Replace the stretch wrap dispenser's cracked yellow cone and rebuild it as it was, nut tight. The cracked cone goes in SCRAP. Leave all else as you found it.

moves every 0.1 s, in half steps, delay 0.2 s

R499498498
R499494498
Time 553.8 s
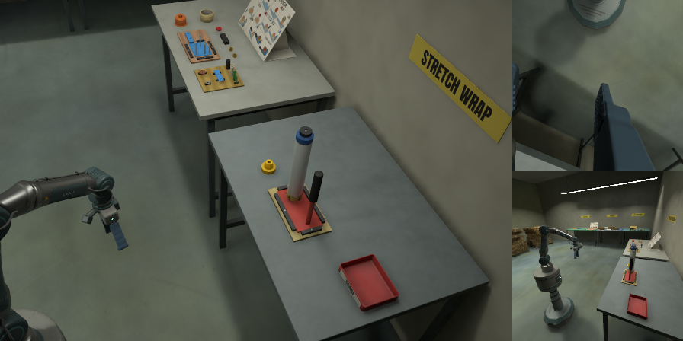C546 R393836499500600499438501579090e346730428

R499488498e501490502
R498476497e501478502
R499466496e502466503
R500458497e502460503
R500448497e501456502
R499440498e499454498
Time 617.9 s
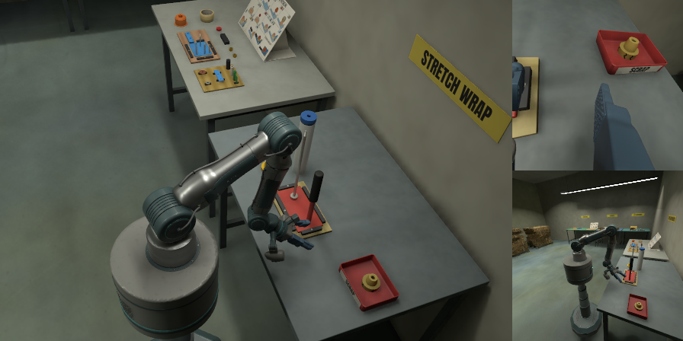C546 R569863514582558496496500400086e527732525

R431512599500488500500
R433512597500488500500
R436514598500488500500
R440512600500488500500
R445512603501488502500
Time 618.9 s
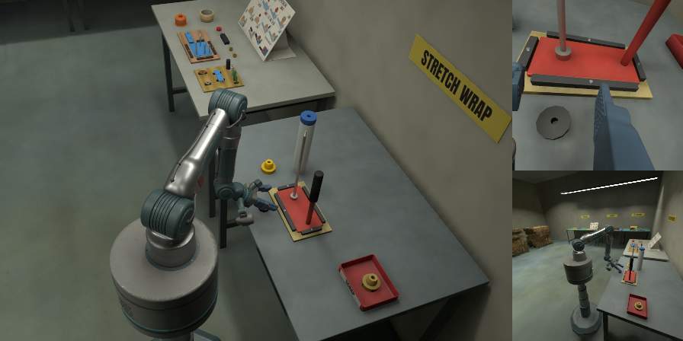C546 R541870564582556512514500401086e490738558

R488498614501488502500
R492498616501488502500
R496496615502488499500
R497496617502488499500
R498496611502488499500
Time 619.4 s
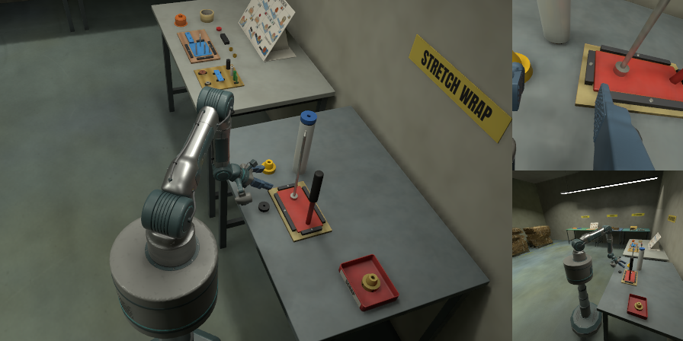C546 R537871594580557519523500403086e480740562

R498496604501488502500
R498496581501490502500
R499496556
R499496528502496499500
hold
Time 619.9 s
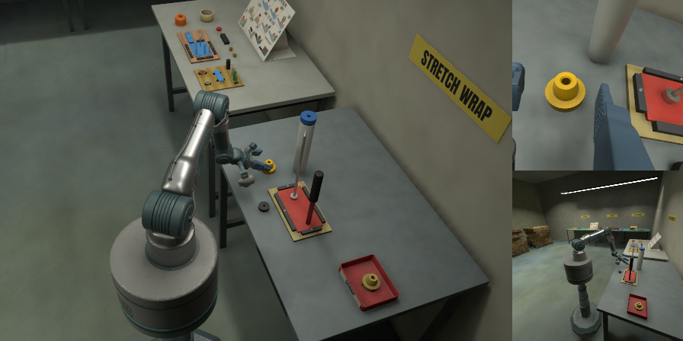C546 R537871620579556526531500405086e476746565

R499496498
hold
hold
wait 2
R502498493
hold
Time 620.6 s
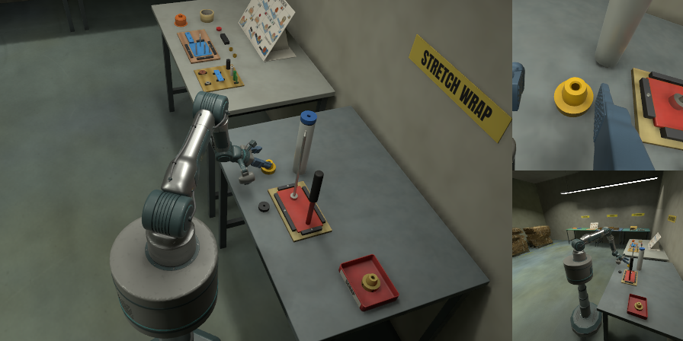C546 R537870622579556527532500405086e476747566

R502498493
hold
hold
R506506498
R516520501
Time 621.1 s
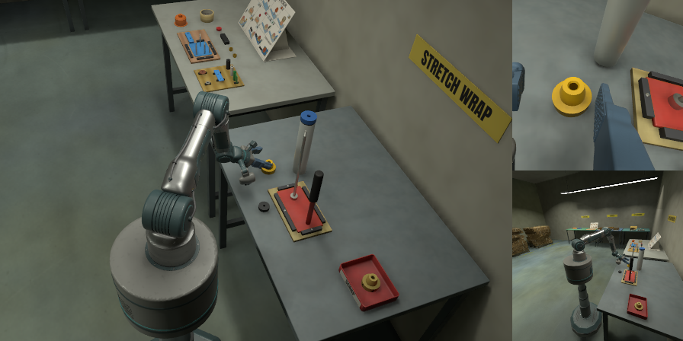C546 R538871622579556527532500405086e476747566

R526538505
R532548509
R523544508
R511530504500498500473
R501512502
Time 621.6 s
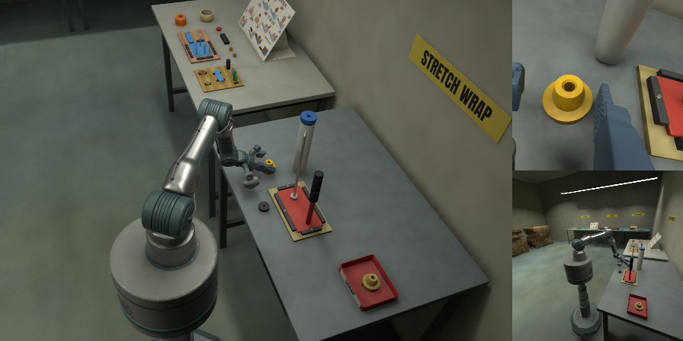C546 R543879623579556526532500405086e479755566

R498500501
hold
hold
hold
hold
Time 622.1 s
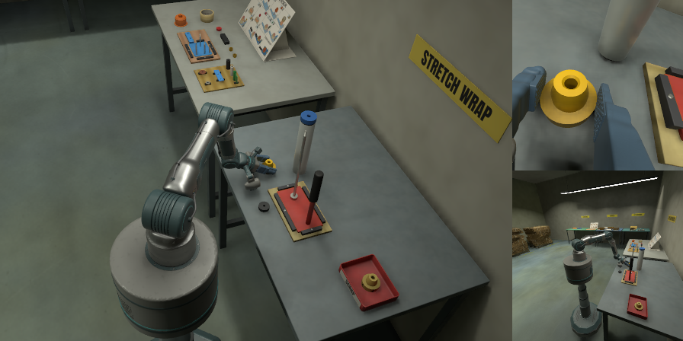C546 R543882625578556527533500406066e480760567

R499498496500500500504
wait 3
R500484497
R499466496
R500438493
R500414487501502502500
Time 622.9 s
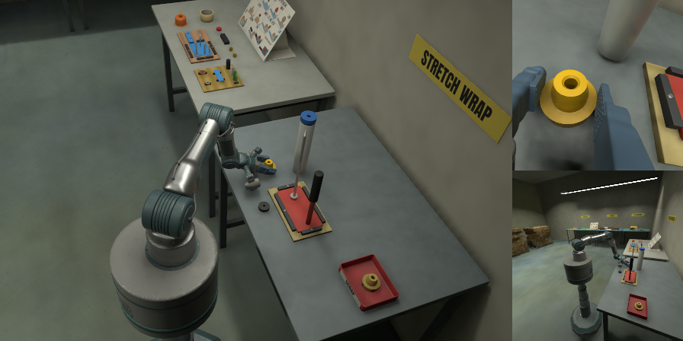C546 R543882624578556527533499406066e480759567

R502396476
R502390466500504500500
R503388458
R504388455499504498500
R505390454500504500500
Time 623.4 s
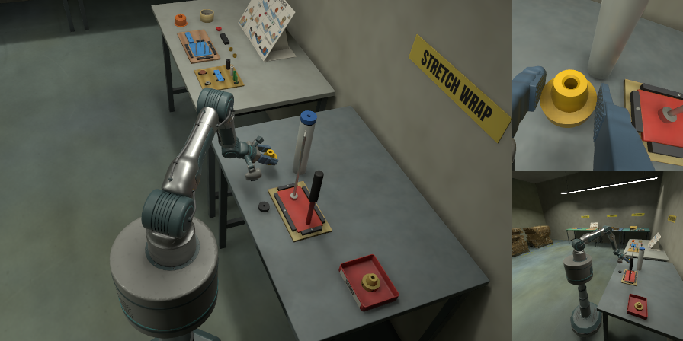C546 R544858620578556527532500405066e479733560

R503390453500504500500
R504390452500504500500
R507390452
R510390453502506499500
R511390452
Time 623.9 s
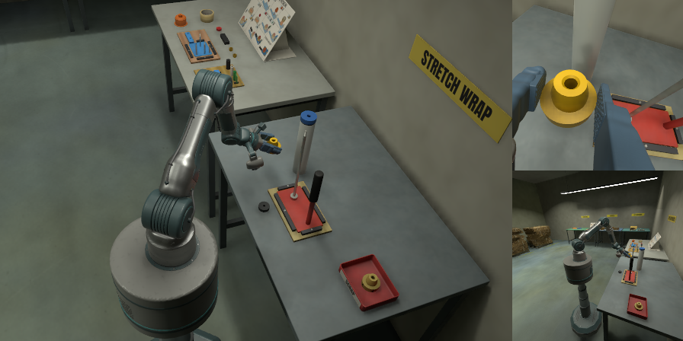C546 R544834610579556525530500405066e478713549

R514390452499504498500
R516392451499504498500
R520392450500504500500
R523394450500504500500
R529396448500504500500
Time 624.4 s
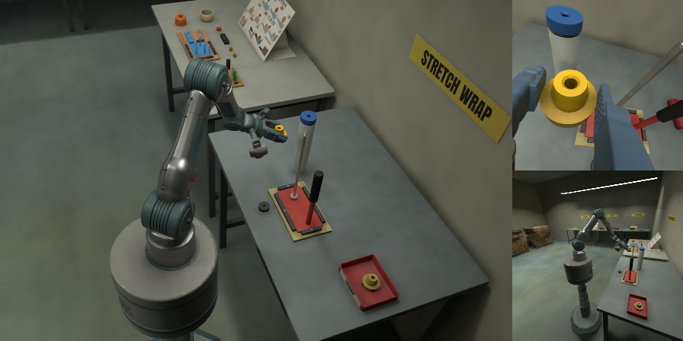C546 R547806599580556523527500404066e475693531

R535400446
R547406445500504500500
R558418444500504500500
R571446447500504500500
R572474456500504497500
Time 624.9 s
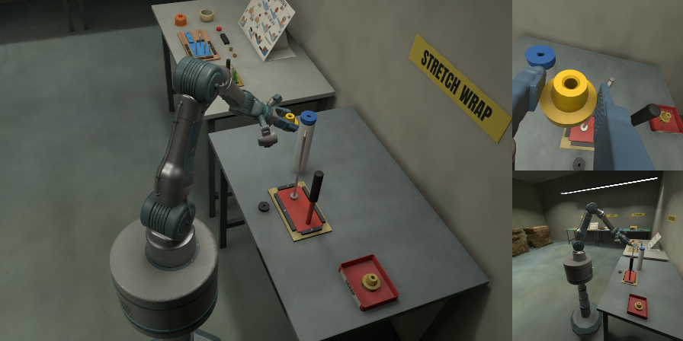C546 R556781586580556521525500403066e471680510

R551502472
R522516489
R501516494
R495504496500500500500
hold
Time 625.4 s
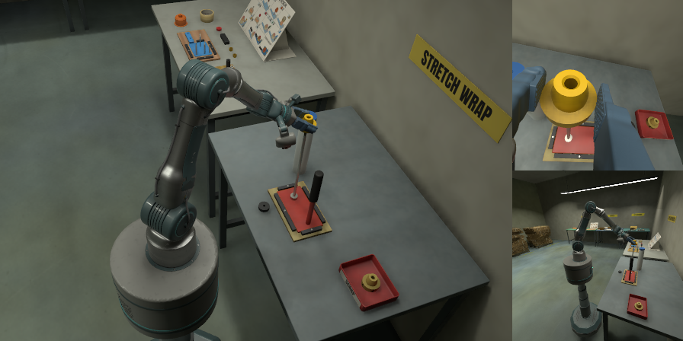C546 R570777578581556519523500403066e475679506

hold
R500510497
R502520499
R500530497
R499534498
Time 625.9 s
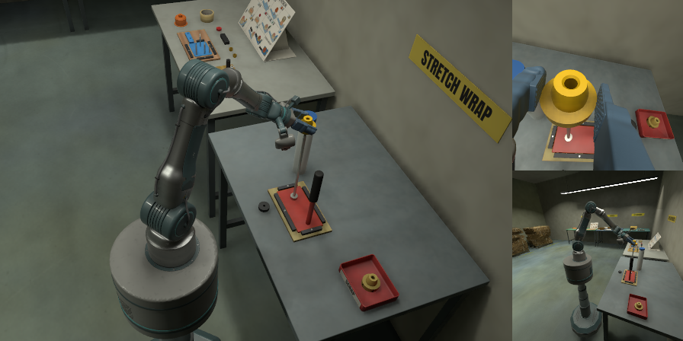C546 R569778577581556519523500403066e476679506

R498538497
R498536497
R499540496
R500546497
R500566497
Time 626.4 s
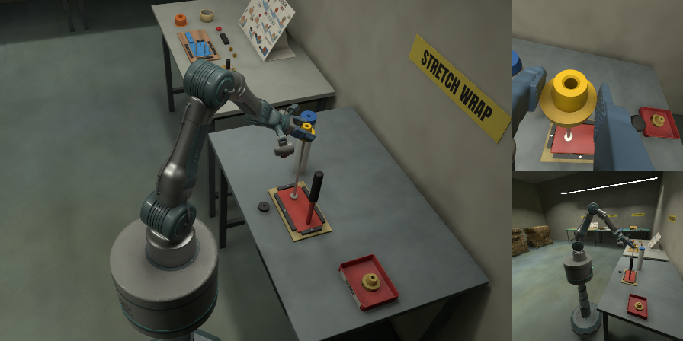C546 R569787578581556519523500403066e479682511

R500584497
R499600496
R499604496
R498604497
R498604497
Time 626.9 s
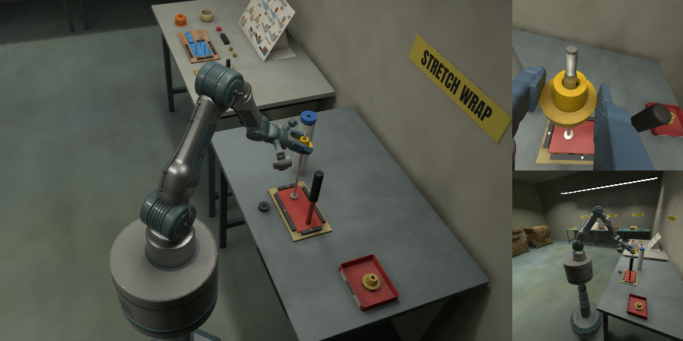C546 R570806578581556519523500403066e486690521

R498604497
R499604496
R500604497
R498604497
R498604497
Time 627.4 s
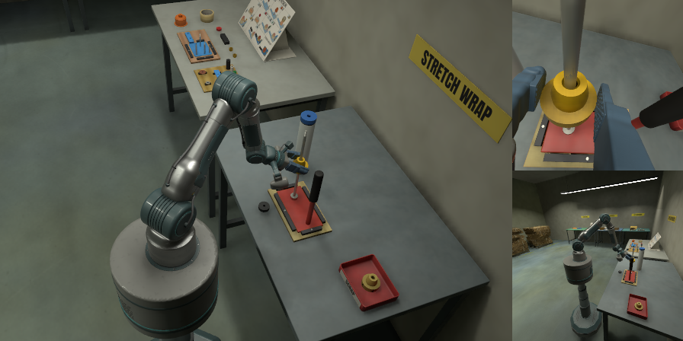C546 R569833577581556519522500403066e496708536

R498602497
R500600497
R499592496
R498572497
R498548497
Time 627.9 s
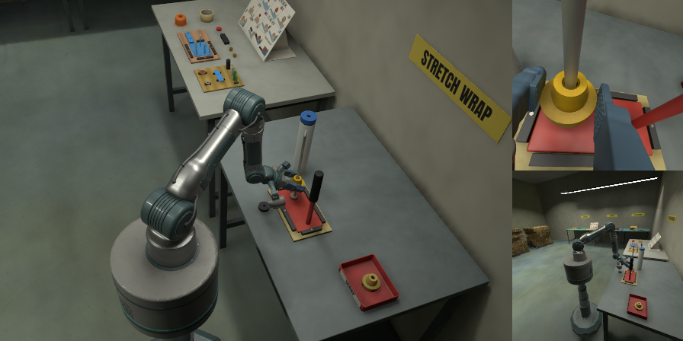C546 R569863577581556519522500403066e505735548

R499526498
R499516496
R500506497
hold
hold
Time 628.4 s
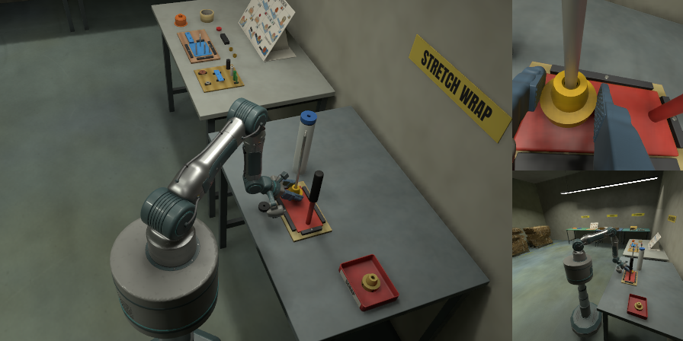C546 R569873577581556519523500403066e506743550

R499498496500500500516
R499498496500500500519
hold
hold
hold
R498494497
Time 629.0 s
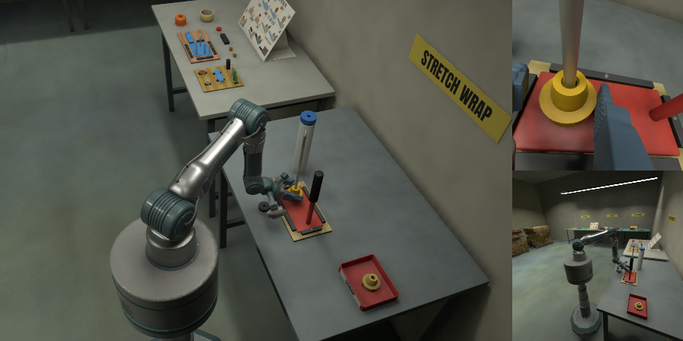C546 R569873577581556519523500403085e507743550

R494490492
R484482489
R464470485
R442456483
R427442489
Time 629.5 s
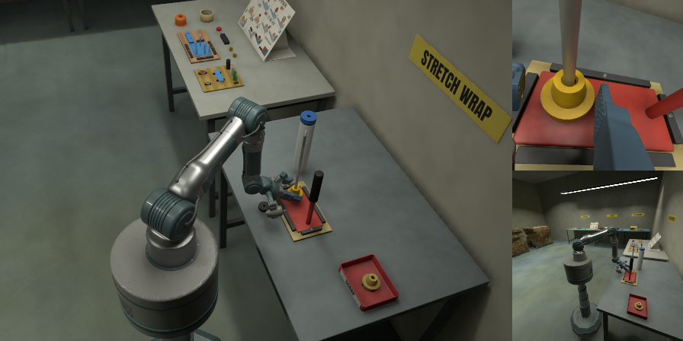C546 R566870576581556519523500403085e505739550

R427432502500504500500
R445422526
R466414545500506500500
R483410558500506500500
R493410560500508500500
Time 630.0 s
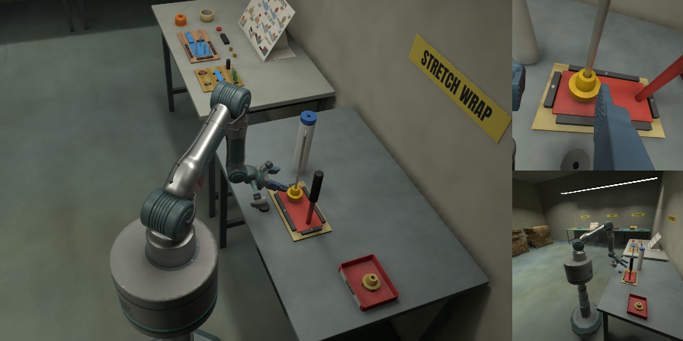C546 R552855578581556518521500402085e493727552

R497410562500506500500
R501410564500506500500
R503410565500506500500
R506412565500506500500
R509416568502506499500
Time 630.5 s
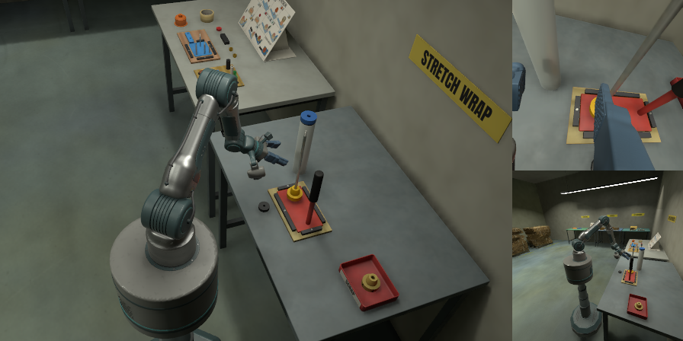C546 R550833595582556513515500401085e482712547

R515422571502506499500
R521436569500506500500
R527450562500504500500
R523470545
R519484526502502499500
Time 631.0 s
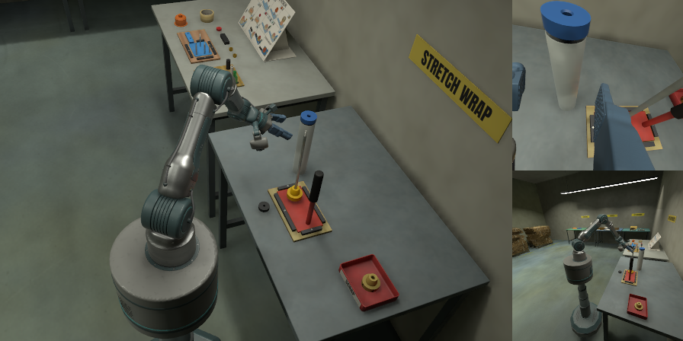C546 R554815613582556508510499400085e478708545

R509494508
hold
hold
hold
R510502500
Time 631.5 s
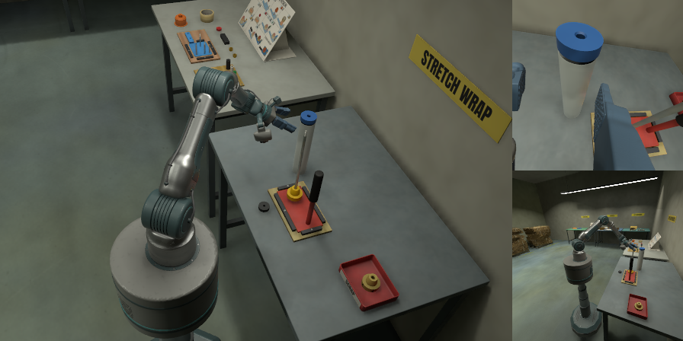C546 R558812618583556507508500400085e479711547

R524510502
R545524507
R563534511
R570532513
R566522511502498499500
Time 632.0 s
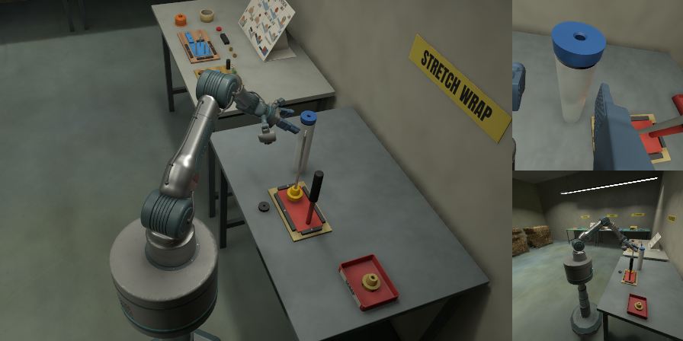C546 R566817620583556507508500400085e484717550

R548510507
R531502502502498499477
R514498502
hold
hold
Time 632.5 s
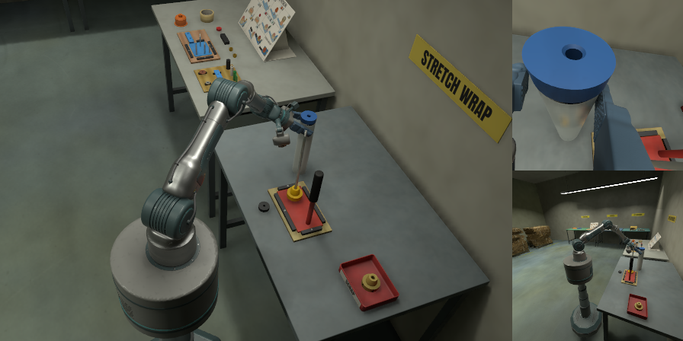C546 R577820623583556508509500400074e490723551

hold
R500498497501500502494
hold
hold
hold
